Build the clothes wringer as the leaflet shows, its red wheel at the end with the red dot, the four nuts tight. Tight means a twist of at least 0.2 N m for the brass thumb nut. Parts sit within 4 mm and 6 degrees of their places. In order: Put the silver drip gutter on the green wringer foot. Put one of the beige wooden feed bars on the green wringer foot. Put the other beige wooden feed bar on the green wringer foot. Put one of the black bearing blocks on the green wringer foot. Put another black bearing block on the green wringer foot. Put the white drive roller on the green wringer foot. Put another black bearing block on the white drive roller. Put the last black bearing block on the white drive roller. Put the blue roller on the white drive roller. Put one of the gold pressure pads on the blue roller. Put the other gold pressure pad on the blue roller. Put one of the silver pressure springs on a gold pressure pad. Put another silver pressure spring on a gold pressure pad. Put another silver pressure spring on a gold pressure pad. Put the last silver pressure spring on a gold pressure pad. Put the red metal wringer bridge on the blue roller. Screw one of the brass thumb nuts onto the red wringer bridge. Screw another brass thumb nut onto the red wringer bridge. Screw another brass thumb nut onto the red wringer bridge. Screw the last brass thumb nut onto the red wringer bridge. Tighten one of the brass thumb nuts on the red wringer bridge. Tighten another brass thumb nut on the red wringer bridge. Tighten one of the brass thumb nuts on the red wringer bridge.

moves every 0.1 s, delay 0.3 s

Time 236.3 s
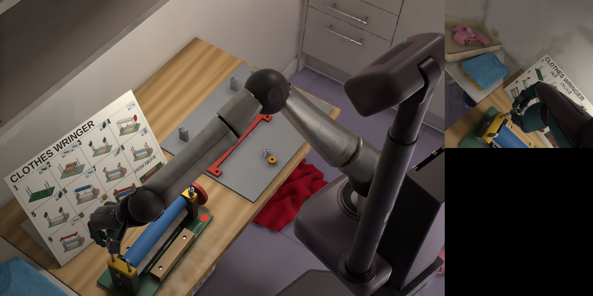C551 R429830444500600500408500538008t516534624i524557625m507557625r490543556l478541551e521745486

R501506500502500499500
R501506500502500500500
R501506500
R502506499501500500500
R502506500
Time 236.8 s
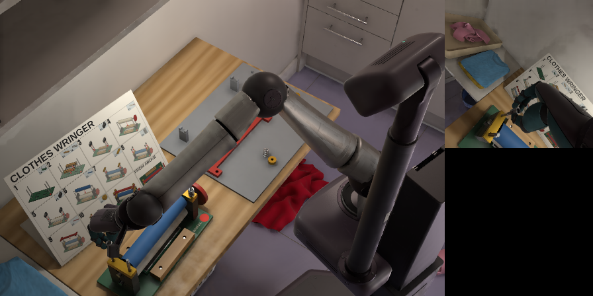C551 R429833444501600502408500538008t516534624i524557625m507557625r490543556l478541551e520747485

R502506500
R501506500
R501506500
R501506500
R502505500t500512496
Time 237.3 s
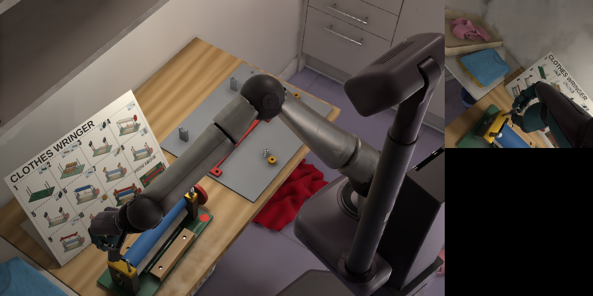C551 R429835444501600503408500538008t516534624i524557625m507557625r490543556l478541551e519748485

R502505499
R502505499
hold
R501502500
hold
